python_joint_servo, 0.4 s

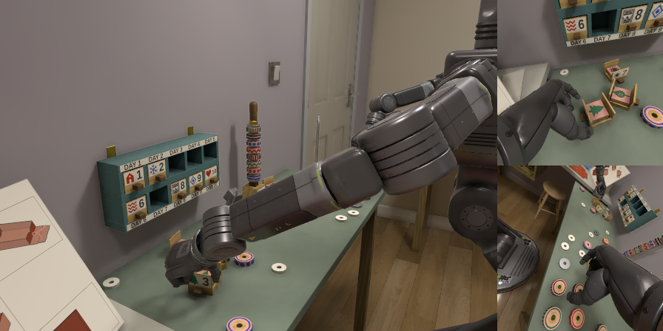R joints 67 79 -86 130 93 -45 -32, 301 -216 132, 0 -1 -100, 26 97 -1, 45, tips 15 6 124, 15 88 125, 6 44 74, -10 40 66, -21 39 59. L joints 52 80 -83 73 142 -23 -24, 460 525 56, 12 -45 -88, -97 -26 0, 45, tips 15 -6 124, 15 -87 125, 7 -43 74, -10 -40 66, -22 -39 59. Torso joints 309. Base. Camera 13 1037 499, 50 -81 -29, -85 -52 -1
right.servo_j([1.170, 1.381, -1.493, 2.265, 1.618, -0.786, -0.563])
right.gripper.move(0.045)
right.move_thumb(0.015, 0.006, 0.124)
right.move_index(0.015, 0.088, 0.125)
right.move_middle(0.006, 0.044, 0.074)
right.move_ring(-0.010, 0.040, 0.066)
right.move_little(-0.021, 0.039, 0.059)
left.servo_j([0.915, 1.389, -1.443, 1.269, 2.481, -0.410, -0.416])
left.gripper.move(0.045)
left.move_thumb(0.015, -0.006, 0.124)
left.move_index(0.015, -0.087, 0.125)
left.move_middle(0.007, -0.043, 0.074)
left.move_ring(-0.010, -0.040, 0.066)
left.move_little(-0.022, -0.039, 0.059)
torso.move(0.309)
base.move(0.000, 0.000, 0.000)

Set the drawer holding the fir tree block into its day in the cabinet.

left.servo_j([0.839, 1.321, -1.414, 1.230, 2.533, -0.357, -0.483])
left.move_thumb(0.015, -0.005, 0.124)
left.move_index(0.015, -0.088, 0.125)
left.move_middle(0.007, -0.043, 0.073)
left.move_little(-0.021, -0.039, 0.059)
